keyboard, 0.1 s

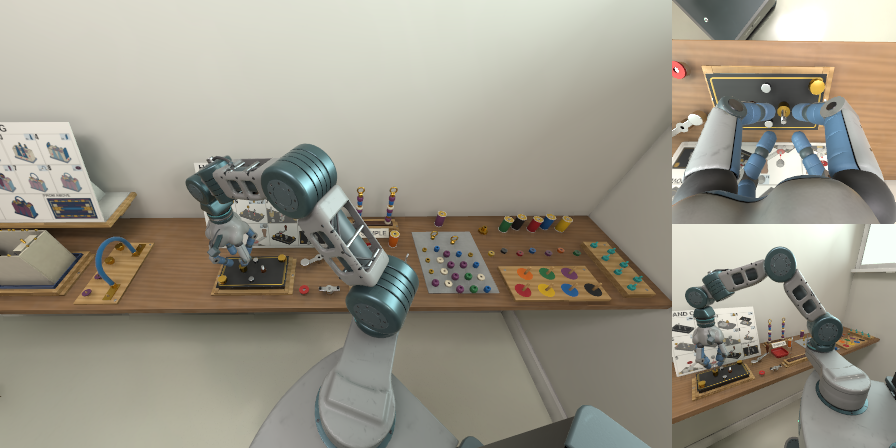R -290 631 498, 0 100 0, -72 0 69, 39, tips 0 -29 157, 28 0 157, 0 29 157, -29 0 157. Base. Head -43 45. Camera 743, 0 71 71, 100 0 0

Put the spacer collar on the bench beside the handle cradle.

> f13 x8 thumb 0 1 -1 index -2 0 -1 middle 0 -2 -1 ring 2 0 -1
